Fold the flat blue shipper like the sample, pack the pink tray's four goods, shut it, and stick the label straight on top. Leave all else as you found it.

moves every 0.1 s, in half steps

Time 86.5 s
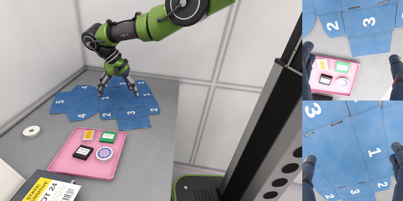C532 R465603443500600500400500499126t500425646i512574647m488574647e529517443 L475592409500600500600500501126t500575645i512426647m488426647e528503371

R504496499t500501500i500499500m500499500 L505496496t500499500i500501500m500501500
R497494497497496503500t500509500i500491500m500491500 L502494495502502506500t500491500i500509500m500509500
R486490497493490509500t500512500i500488500m500488500 L500492489503504514500t500488500i500512500m500512500
R476488494491486516500t500511499i500489499m500489499 L501490485504506522500t500489500i500511500m500511500
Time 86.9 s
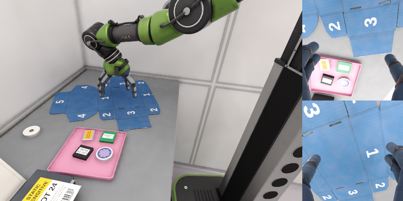C532 R463603443498600498400498496111t500435646i512563647m488563647e529517444 L474592409496600501600504500112t500565646i512436647m488436647e531507370

R470486495488482520500t500510499i500490499m500490499 L501486480507506529500t500489500i500511500m500511500
R462484491486478525500t500511500i500489500m500489500 L499482477507508536500t500489500i500511500m500511500
R454482492483474528500t500512500i500488500m500488500 L496482474510510541500t500489500i500511500m500511500
R448480492480470531500t500512500i500488500m500488500 L494480472509510546500t500489500i500511500m500511500
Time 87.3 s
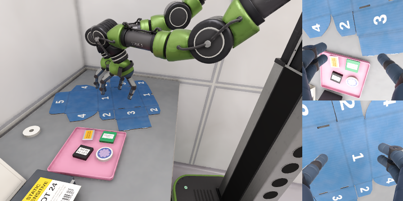C532 R456600441485598488403483484084t500449645i512550647m488550647e531519444 L473589405477597506597524496086t500552646i512449647m488449647e543522363

R444476494480468531500t500512500i500488500m500488500 L492480473510512548500t500489500i500511500m500511500
R445474496480468531500t500512500i500488500m500488500 L492480473508512548500t500489500i500511500m500511500
R445472498483466533500t500512500i500488500m500488500 L491478471507514546500t500489500i500511500m500511500
R447472497484466532500t500512500i500488500m500488500 L490476469503518542500t500489500i500512500m500512500
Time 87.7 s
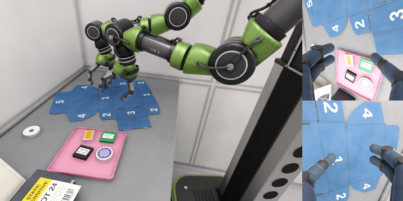C532 R447597440473593475410467472059t500461646i512537647m488537647e531519446 L471587402456589512589545492063t500540646i512461647m488461647e557532355

R450470498486464531500t500512500i500488500m500488500 L487474466498524539500t500488500i500512500m500512500
R451466500488464530500t500512500i500488500m500488500 L484474463492528535500t500488500i500512500m500512500
R452464504490462530500t500512500i500488500m500488500 L481472462488532530500t500487500i500513500m500513500
R455462505492462529500t500505499i500496499m500496499 L480470460483534528500t500497499i500503499m500503499
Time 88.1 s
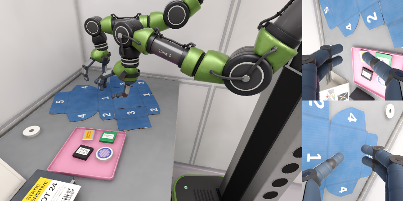C532 R437591440464585461427448456027t500478646i512522647m488522647e530518448 L467582396440578518574563476030t500524646i512477647m488477647e564537351

R455462507495462530500t500501500i500499500m500499500 L478468459480536525500t500489496i500509497m500509497
R459462510496462529500t500504499i500497499m500497499 L478466455476536520500t500496500i500505500m500505500
R459460512499460530500t500515495i500488497m500488497 L473462453471534518500t500490497i500508498m500508498
R462460513501460530500t500502500i500497500m500497500 L471458447466532513500t500483493i500514496m500514496
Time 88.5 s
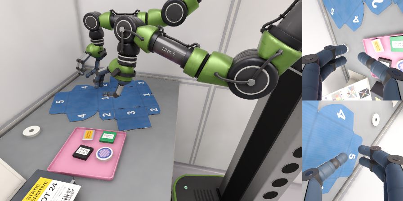C532 R430585441461577450448437443012t500486643i512515645m488515645e528516451 L463576389435573521559566453015t500515643i512484645m488484645e566538349

R465460514503460529500t500506498i500495499m500495499 L468454446462530513500t500501501i500499501m500499501
R466460518505462528500t500494503i500503502m500503502 L467452442459528512500
R469460519506462528500 L464450441459526512500i500493503m500493503
R470458522509462529500 L463448437458524512500
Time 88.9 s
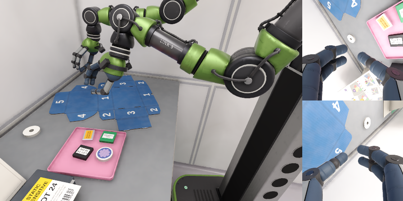C532 R424579444461572443472432433018t500482645i512517646m488517646e527514453 L457568380433573515546556431018t500518645i512482647m488482647e564537349

R473460524509462529500 L466452440462520513500
R473460525512462530500 L478466459471512509500
R474460527513464529500 Lt500501500
R475460529515464528500 L499492492
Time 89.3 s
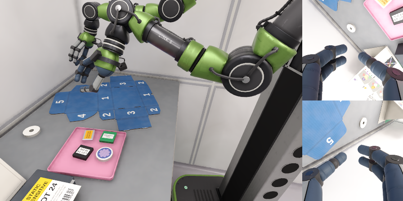C532 R419573448462570439498434425019t500481646i512517647m488517647e526513455 L453563373431572509538547420020t500519645i512482647m488482647e562536349

R476462533517464528500
R477462535520464529500
R479462534522466528500
R479462534522466528500
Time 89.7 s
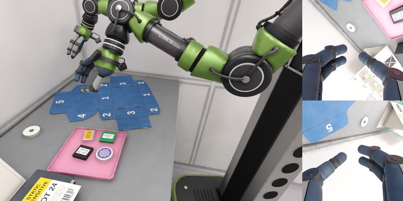C532 R415567454463571439523444421019t500481646i512517647m488517647e525512457 L453563373431572509538547420020t500519645i512482647m488482647e562536349

R482466531521470526500
R489476521514480518500
R495486510
hold
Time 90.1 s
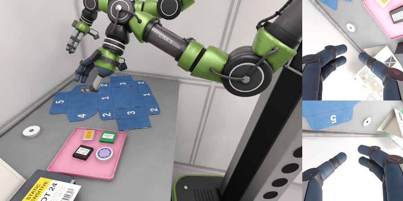C532 R413564458463571440537453420019t500481646i512517647m488517647e525511459 L453563373431572509538547420020t500519645i512482647m488482647e562536349

hold
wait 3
R505496496
R507496495 L503496497
hold
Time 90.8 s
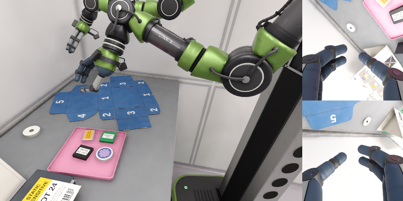C532 R413563458463571440538453420019t500481646i512517647m488517647e525511459 L453563373431572509538547420020t500519645i512482647m488482647e562536349

hold
R505496496
hold
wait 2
B495498492
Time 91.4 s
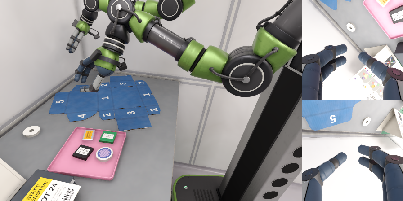C532 R413563458463571440537453420019t500481646i512517647m488517647e526512459 L453563373431572509538547420020t500519645i512482647m488482647e562536349

B485494475
B473490457
B467488447
B467488448
